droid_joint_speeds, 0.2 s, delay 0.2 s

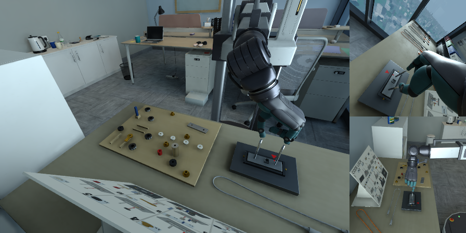R joints -5 87 160 36 -84 -88, 670 168 130, 0 -2 -100, 0 100 -2, 23, tips 15 20 122, 15 79 123, 6 36 87, -9 31 78, -18 32 70. Torso joints 690. Base. Camera 1068 87 443, -70 -40 -59, -46 89 -6

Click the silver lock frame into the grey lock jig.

[0.00, -0.04, 0.002, 0.00, 0.03, -0.03, 0.76, 0.000, 0.000, 0.000, 0.000, 0.000, 0.000, 0.000, 0.000, 0.000, 0.000, 0.000, 0.000, 0.000, 0.000, 0.000, 0.000, 0.000, 0.000, 0.00]
